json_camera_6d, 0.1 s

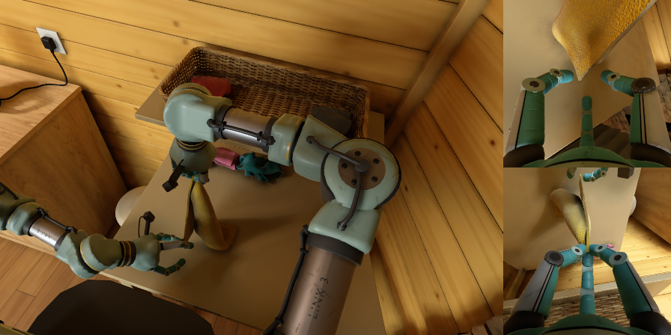R -134 15 695, -14 45 88, -59 -75 29, 0, tips 0 -8 148, 7 5 149, -6 4 148. L -194 230 825, 67 15 73, 69 -47 -54, 48, tips 0 32 147, 28 -16 147, -27 -16 147. Base. Camera 874, 7 -61 -79
{"right": {"position": [-0.134, 0.015, 0.695], "rotation": [-0.794, 0.480, -0.374, -0.591, -0.753, 0.290], "gripper": 0.000, "thumb": [0.000, -0.008, 0.148], "index": [0.007, 0.005, 0.149], "middle": [-0.006, 0.004, 0.148]}, "left": {"position": [-0.194, 0.230, 0.825], "rotation": [-0.267, -0.868, 0.419, 0.694, -0.475, -0.541], "gripper": 0.048, "thumb": [0.000, 0.032, 0.147], "index": [0.028, -0.016, 0.147], "middle": [-0.027, -0.016, 0.147]}, "base": [0.000, 0.000, 0.000]}

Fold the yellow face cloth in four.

{"right": {"position": [-0.134, 0.015, 0.695], "rotation": [-0.794, 0.480, -0.374, -0.591, -0.753, 0.289], "gripper": 0.020, "thumb": [0.000, 0.013, 0.136], "index": [-0.018, -0.010, 0.129], "middle": [0.019, -0.011, 0.129]}, "left": {"position": [-0.190, 0.222, 0.831], "rotation": [-0.287, -0.875, 0.390, 0.703, -0.469, -0.535], "gripper": 0.048, "thumb": [0.000, 0.032, 0.147], "index": [0.028, -0.016, 0.147], "middle": [-0.028, -0.016, 0.147]}, "base": [0.000, 0.000, 0.000]}
